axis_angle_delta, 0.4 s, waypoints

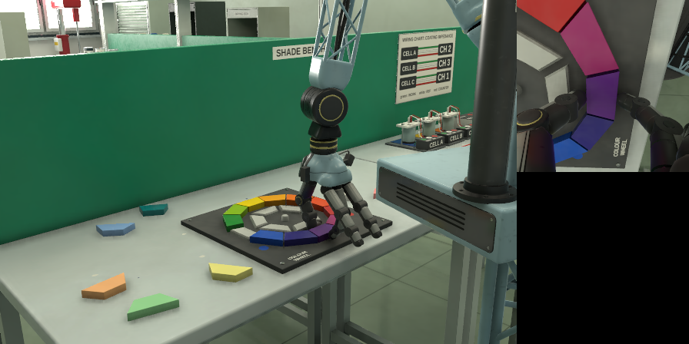R 377 231 25, 1 -1 -100, -95 -32 0, 40, tips 0 -35 177, 30 125 157, 0 29 179, -30 125 157. Base. Camera -628 779 496, 89 -35 -29, -37 -93 -3

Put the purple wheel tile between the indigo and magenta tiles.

position: 0.0 0.0 0.9; gripper: 5.7; thumb: 0.0 -0.8 -0.1; index: 0.0 0.1 0.0; middle: 0.0 1.0 -0.1; ring: 0.0 0.1 0.0
base: 0.0 0.0 0.0
